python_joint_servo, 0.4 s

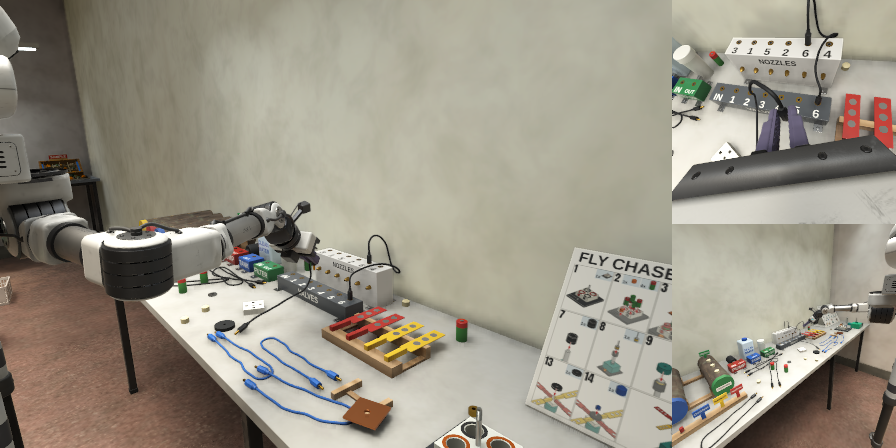R joints 81 87 -92 116 71 -41 20, 805 -100 170, 71 30 -64, 39 -92 0, 13. Torso joints 619. Base. Camera 192 -1002 504, 60 77 -22, 78 -62 -4
arm.servo_j([1.405, 1.523, -1.613, 2.030, 1.236, -0.707, 0.358])
arm.gripper.move(0.013)
torso.move(0.619)
base.move(0.000, 0.000, 0.000)

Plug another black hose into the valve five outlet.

arm.servo_j([1.236, 1.431, -1.690, 1.776, 1.179, -0.602, 0.289])
arm.gripper.move(0.000)
torso.move(0.621)
